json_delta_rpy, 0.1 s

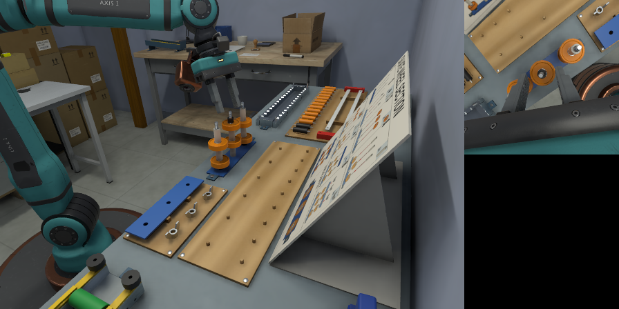R 540 215 142, 34 -16 -93, -44 -90 0, 41. Camera 869 -404 397, -41 77 -49, 90 43 -6

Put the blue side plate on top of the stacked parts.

{"arm": {"position": {"x": -1.5, "y": -18.0, "z": 4.0}, "rotation": {"roll": 0.7, "pitch": 1.2, "yaw": -4.7}, "grip": 0.55}}
